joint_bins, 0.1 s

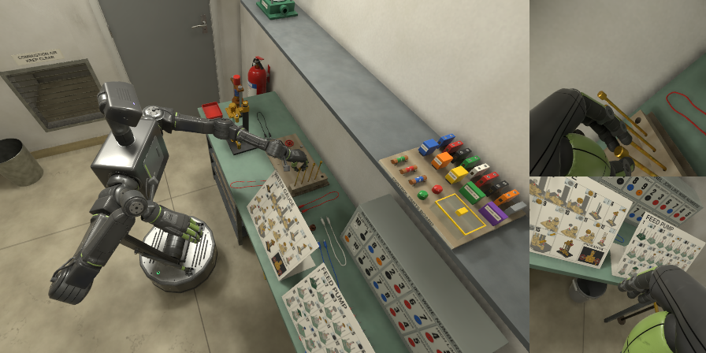R joints 29 94 17 138 -81 93 -132, 305 -316 1205, -1 0 -100, 100 1 -1, 96, tips 15 -12 123, 21 106 124, 4 106 125, -13 107 122, -28 104 102. L joints 77 9 -62 47 23 -71 57, 745 150 1033, 18 9 -98, -92 -35 -20, 11, tips 15 -34 125, 24 -60 126, 6 -61 125, -10 -40 66, -21 -39 60. Torso joints 471. Base. Camera 585 -732 2114, -1 60 -80, 100 7 4

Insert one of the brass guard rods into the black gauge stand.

128 128 128 128 128 128 128 255 128 128 128 128 128 128 128 128 128 128 128 128 128 128 128 128 128 128 129 128 127 128 6 128 127 128 128 129 128 128 129 128 128 128 128 128 128 128 128 128 128 128
